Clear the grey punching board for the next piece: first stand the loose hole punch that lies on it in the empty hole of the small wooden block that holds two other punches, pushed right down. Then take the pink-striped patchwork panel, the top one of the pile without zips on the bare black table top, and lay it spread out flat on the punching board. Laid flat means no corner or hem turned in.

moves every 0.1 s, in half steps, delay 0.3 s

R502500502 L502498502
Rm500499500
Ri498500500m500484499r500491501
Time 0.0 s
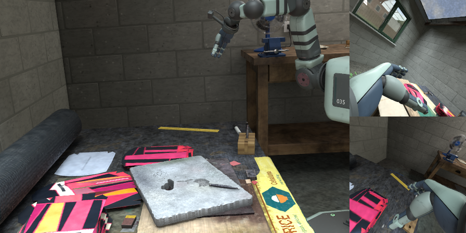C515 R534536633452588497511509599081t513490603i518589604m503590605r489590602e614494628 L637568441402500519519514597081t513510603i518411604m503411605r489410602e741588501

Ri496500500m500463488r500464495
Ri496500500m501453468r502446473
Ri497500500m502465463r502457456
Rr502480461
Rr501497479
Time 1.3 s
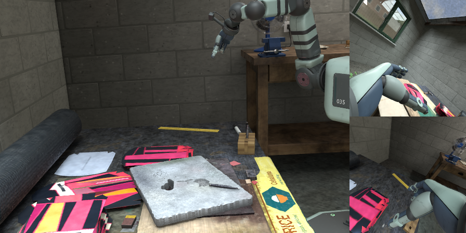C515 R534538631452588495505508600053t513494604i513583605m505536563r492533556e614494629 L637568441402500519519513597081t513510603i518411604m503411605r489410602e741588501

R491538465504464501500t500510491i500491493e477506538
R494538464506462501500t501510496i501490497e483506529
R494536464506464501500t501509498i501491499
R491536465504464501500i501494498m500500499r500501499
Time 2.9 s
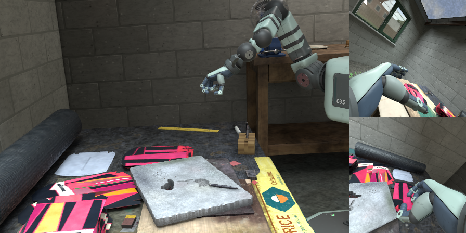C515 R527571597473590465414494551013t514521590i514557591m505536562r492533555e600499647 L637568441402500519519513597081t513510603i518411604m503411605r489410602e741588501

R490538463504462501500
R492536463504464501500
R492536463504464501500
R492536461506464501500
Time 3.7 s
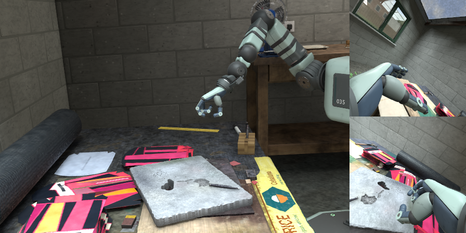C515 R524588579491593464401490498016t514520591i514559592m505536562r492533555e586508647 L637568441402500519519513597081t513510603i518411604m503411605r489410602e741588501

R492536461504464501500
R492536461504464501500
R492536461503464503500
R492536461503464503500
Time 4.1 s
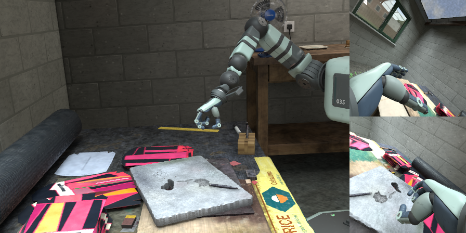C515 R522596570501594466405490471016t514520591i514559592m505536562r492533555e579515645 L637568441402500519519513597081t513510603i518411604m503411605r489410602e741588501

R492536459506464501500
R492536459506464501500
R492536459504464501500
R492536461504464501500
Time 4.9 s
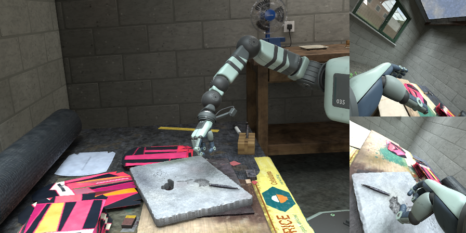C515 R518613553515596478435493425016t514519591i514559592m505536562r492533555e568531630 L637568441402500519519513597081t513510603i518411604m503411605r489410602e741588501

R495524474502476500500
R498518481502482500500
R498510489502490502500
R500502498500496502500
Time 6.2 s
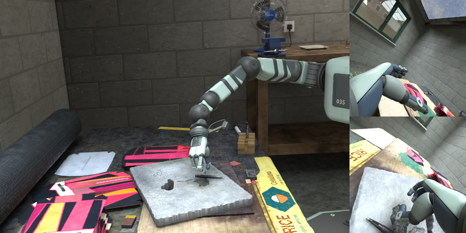C515 R517622543519597488461496408016t514519591i514559592m505536562r492533555e565550617 L637568441402500519519513597081t513510603i518411604m503411605r489410602e741588501

R494518538500494500500
R489536567500488500500
R489544567498490498500
R493542550498492498500
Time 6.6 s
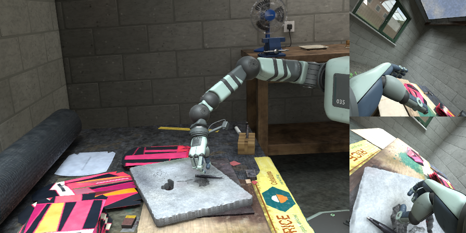C515 R517622543519597488461496408016t514519591i514559592m505536562r492533555e565550617 L637568441402500519519513597081t513510603i518411604m503411605r489410602e741588501

R498526526
hold
hold
hold
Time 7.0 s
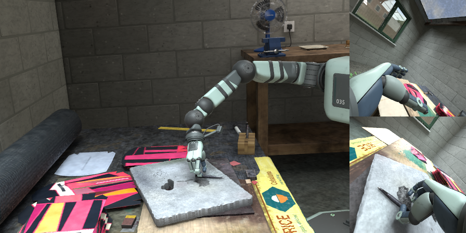C515 R515631556521597489468496405016t514519591i514559592m505536562r492533555e562555624 L637568441402500519519514597081t513510603i518411604m503411605r489410602e741588501

hold
R500502502
R500506502
R502508502
R502508500
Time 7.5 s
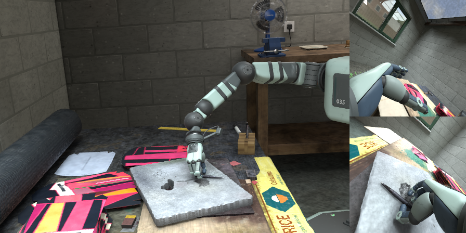C515 R515632557521597489468496405016t514519591i514559592m505536562r492533555e562555624 L637568441402500519519513597081t513510603i518411604m503411605r489410602e741588501

R502508500
R502498502
hold
hold
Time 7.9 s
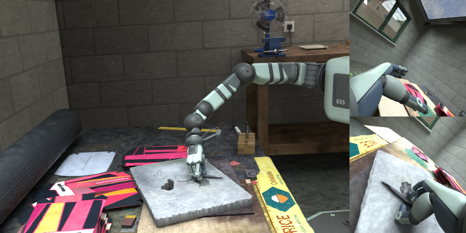C515 R514634557521597489468496405016t514519590i514559592m505536562r492533555e562557624 L637568441402500519519513597081t513510603i518411604m503411605r489410602e741588501

hold
hold
hold
hold
R502500502
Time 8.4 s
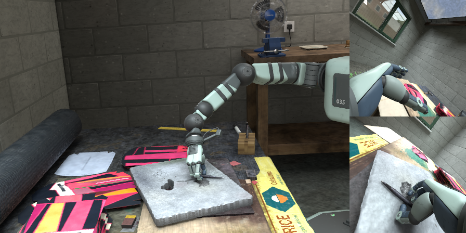C515 R515634557521597489468496405016t514519590i514559592m505536562r492533555e562557624 L637568441402500519519513597081t513510603i518411604m503411605r489410602e741588501

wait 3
Rt500502500i500498500
Rt500505500i500495500
hold
Ri500495500
Ri500495500
Rt500501500i500495500
Rt500502500i500495500
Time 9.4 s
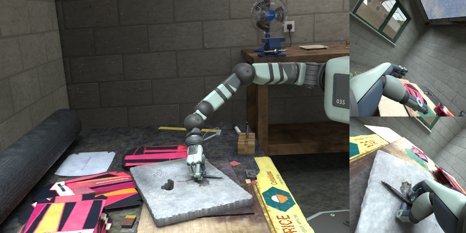C515 R515634557521597489468496405010t514523590i514555592m505536562r492533555e562557624 L637568441402500519519513597081t513510603i518411604m503411605r489410602e741588501

Rt501503500i501495500
Rt500503500i501495500
Rt500503500i501495499
Rt500499500i500498499
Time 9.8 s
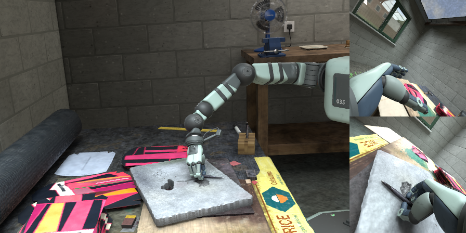C515 R515634557521597489468496405005t514525590i515550592m505536562r492533555e562557624 L637568441402500519519513597081t513510603i518411604m503411605r489410602e741588501

R500500502t500501499i500497498
R500502502t501504498i501495497m500500498r500500498
Rt500507497i501494496m500500497
R502502502r500500497
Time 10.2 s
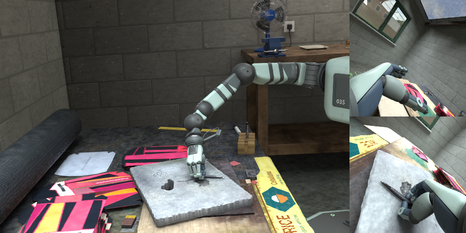C515 R515634557521597489468496405002t515527590i516547592m505536562r492533555e562557624 L637568441402500519519513597081t513510603i518411604m503411605r489410602e741588501

Rt500507498i501493497m500500497
R502502502t501507498r500500498
Rm500500497r500500498
Rr500500498
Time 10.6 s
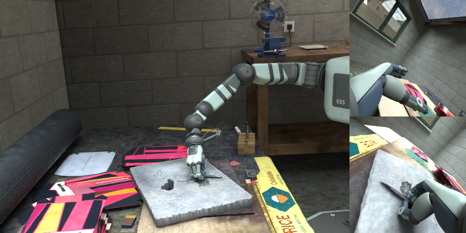C515 R514634557521597489468496405000t515528589i516545591m505536559r492533553e562557624 L637568441402500519519513597081t513510603i518411604m503411605r489410602e741588501

hold
Rm500500497r500501498
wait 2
R502496502m500501499r500501498
R502492502
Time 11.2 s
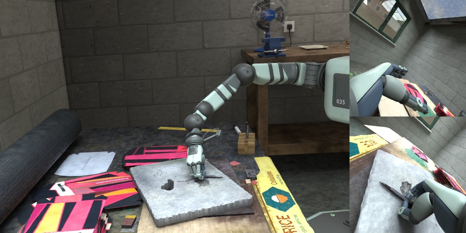C515 R514634557521597489468496405000t515528590i516545592m505536556r492534550e562557624 L637568441402500519519513597081t513510603i518411604m503411605r489410602e741588501

R502484502
R501476504
R505470507
R506466511
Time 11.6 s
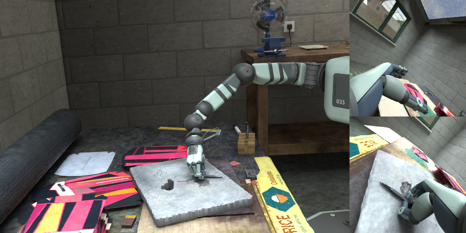C515 R515634557521597489468496405001t515528590i516545592m505537553r491535547e562556624 L637568441402500519519513597081t513510603i518411604m503411605r489410602e741588501

R508466512
R508468512
R506474511
R504480509
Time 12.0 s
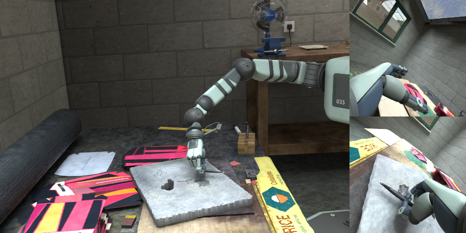C515 R515628558521597489468496405001t515528590i516545592m505537553r491535547e562551626 L637568441402500519519513597081t513510603i518411604m503411605r489410602e741588501

hold
R503496503
hold
hold
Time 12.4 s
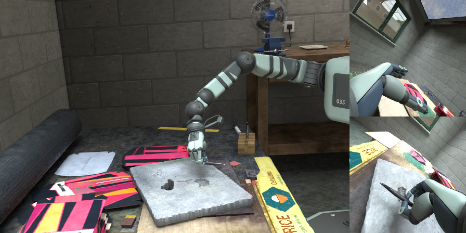C515 R516622560521597489468496405001t515528590i516545592m505537553r491535547e563546628 L637568441402500519519513597081t513510603i518411604m503411605r489410602e741588501

R507496514505504505500t501508496i502492495r500501500
R515492526510508508500t501510495i502491494
R526484539518514512500m500501499
R533482548523518515500t502508497i500492496
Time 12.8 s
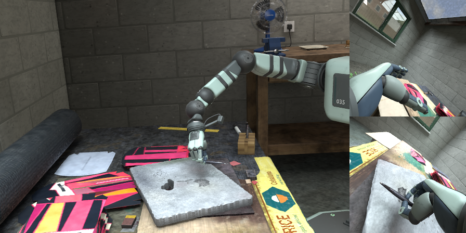C515 R517622560521597489468496405001t515528590i516545592m505537553r491535547e563545628 L637568441402500519519513597081t513510603i518411604m503411605r489410602e741588501

R535482555525520516500t502507498i501493497
R535484557525520516500t502508497i500492496
R535484555527520516500t502509496i498491495
R533484554527520516500t502510495i499490494
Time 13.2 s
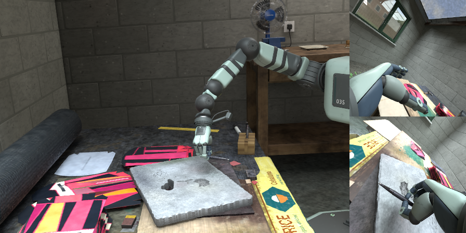C515 R521620567512599499459504409001t514528590i517545592m505538553r491536547e569531629 L637568441402500519519514597081t513510603i518411604m503411605r489410602e741588501

R533484554525520518500t502511494i501489493
R535484555525522518500
R535484555527522516500
R533484554527520516500
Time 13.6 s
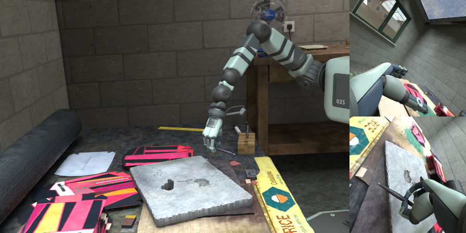C515 R528616580501598518445515418001t514528590i518545592m505538552r491536547e579516627 L637568441402500519519513597081t513510603i518411604m503411605r489410602e741588501

R533486554525520516500
R533486554525520516500t502508497i501493496e545482463
R534486552525520516500t502506498i501494497e543488460
R534486552525520516500e545494454
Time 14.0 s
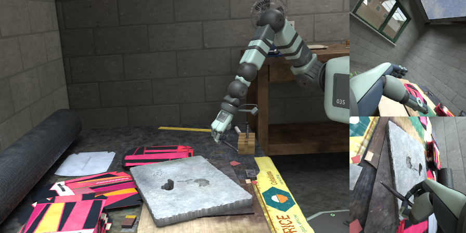C515 R535613592493593537431522431001t515528590i516545592m505538552r491536547e590508621 L637568441402500519519513597081t513510603i518411604m503411605r489410602e741588501

R533486554527520518500t501507497e544500450
R531486554527520516500e539506453
R531486554525520516500e522508466
R533488554525520516500e505510479
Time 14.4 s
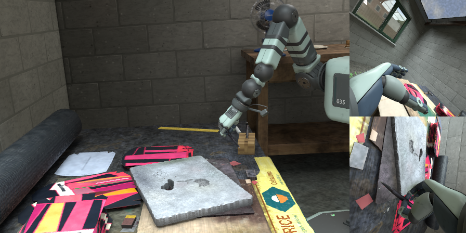C515 R543610604489583555418524447002t516528591i516545593m505538552r491536547e600504612 L637568441402500519519513597081t513510603i518411604m503411605r489410602e741588501

R533488554525520516500e492516482
R533488554525522516500e486520481
R531486554525522518500e480524479
R531488556525520518500e484528472
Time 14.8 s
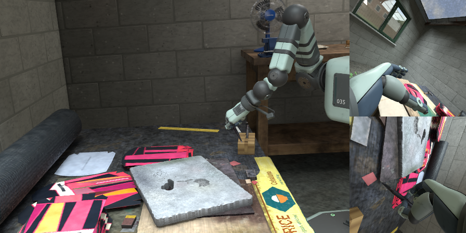C515 R549606616488569572409521465001t516528590i516545593m505538552r491536547e606506605 L637568441402500519519513597081t513510603i518411604m503411605r489410602e741588501

R531488556525520516500e482532471
R533488556527520516500e484536468
R531490554525520516500e492540461
R530492552523520515500e494542460
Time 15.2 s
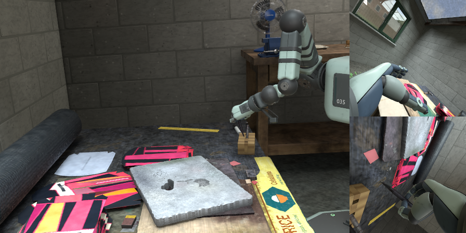C515 R556603628493553585403514483001t516528590i516545593m505538552r491536547e602510601 L637568441402500519519513597081t513510603i518411604m503411605r489410602e741588501

R528498551523518515500
R523504544520516513500
R516516530514510509500
R508528518507506504500
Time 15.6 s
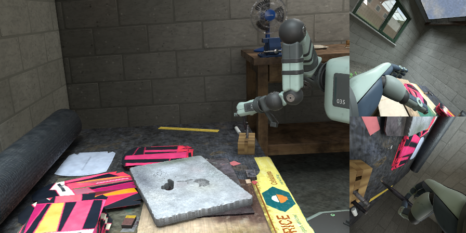C515 R563600640501536593400504500001t516528590i516545593m505538552r491536547e600518594 L637568441402500519519513597081t513510603i518411604m503411605r489410602e741588501

R504530509
R503526505500502500500
R502516502
hold
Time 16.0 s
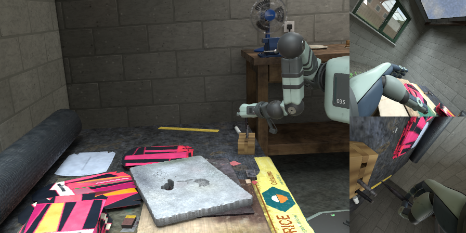C515 R567603646507525597400497508001t516528590i516545593m505538552r491536547e597529587 L637568441402500519519513597081t513510603i518411604m503411605r489410602e741588501

hold
hold
R500504500
R498510498
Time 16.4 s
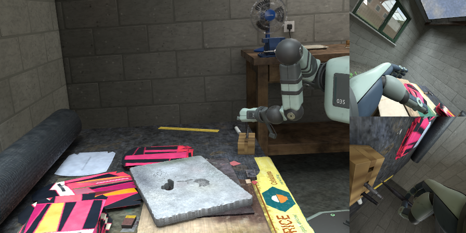C515 R567607647508525597400497509001t516528590i516545593m505538552r491536547e595533586 L637568441402500519519513597081t513510603i518411604m503411605r489410602e741588501

R497516495502500498500
R495520495505500497500
R497522495
R497522495502500498500
R498522498
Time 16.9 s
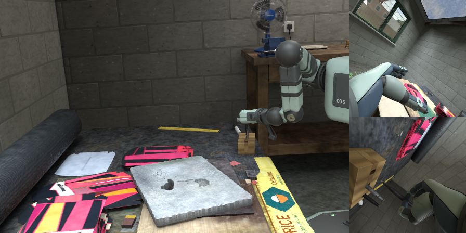C515 R567609646508524597400497509001t516528590i516545593m505538552r491536547e595535585 L637568441402500519519513597081t513510603i518411604m503411605r489410602e741588501

R500524500
R500524502
R500524502
R500522502
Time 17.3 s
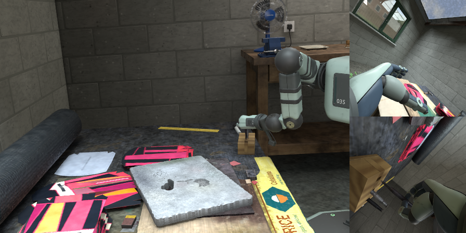C515 R566614645508522597400498509001t516528590i516545593m505538552r491536547e594541583 L637568441402500519519513597081t513510603i518411604m503411605r489410602e741588501

R500520502
R502514502
R502510502i501493495
R500506500
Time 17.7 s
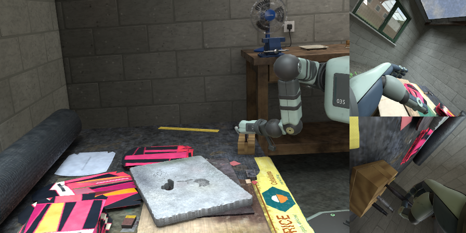C515 R566619645508522597400498509001t516528590i516545593m505538552r491536547e593546582 L637568441402500519519513597081t513510603i518411604m503411605r489410602e741588501

Rt500506498
hold
hold
R501502504t501510496i502490494m500499501
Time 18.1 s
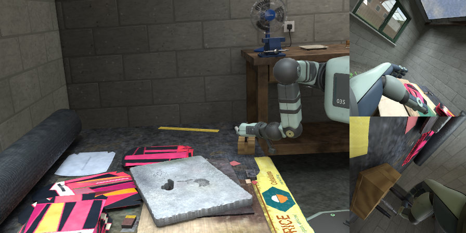C515 R566621644508522597400498509001t516528590i516545592m505538552r491536547e592549581 L637568441402500519519513597081t513510603i518411604m503411605r489410602e741588501

R502506502t501514493i503487491
R500510502t501515493
R500510502i503486491
R502512502t502514493
